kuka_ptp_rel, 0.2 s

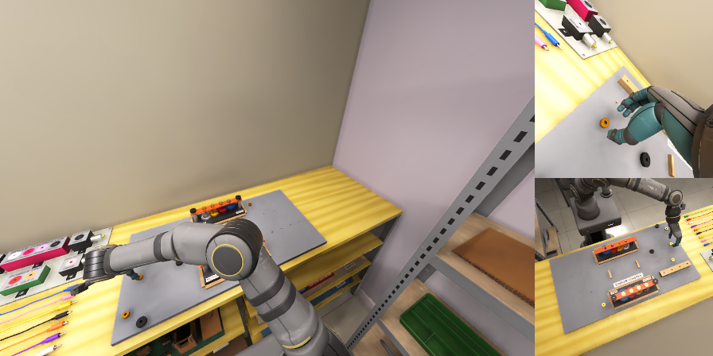R joints -20 41 42 80 -67 58 82, 480 367 63, -1 0 -100, 100 1 -1, 34, tips 13 16 105, 20 63 106, 5 63 106. Torso joints 508. Base. Camera 20 123 625, 76 -35 -55, -42 -91 0

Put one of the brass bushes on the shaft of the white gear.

PTP_REL {A1 -0.41, A2 0.42, A3 -0.20, A4 -0.62, A5 -0.05, A6 0.13, A7 -0.09}
